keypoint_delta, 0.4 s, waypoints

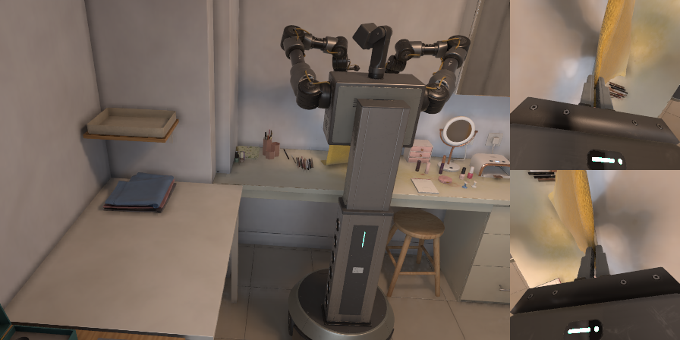R 672 616 2123, -18 87 47, 4 -47 88, 5. L 481 615 2137, 22 86 45, -4 47 -88, 6. Base. Camera 1062, 1 46 89, 100 -3 0

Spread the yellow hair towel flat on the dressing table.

R500500500500502496500498504 L500500500500502496500498504 B501500500
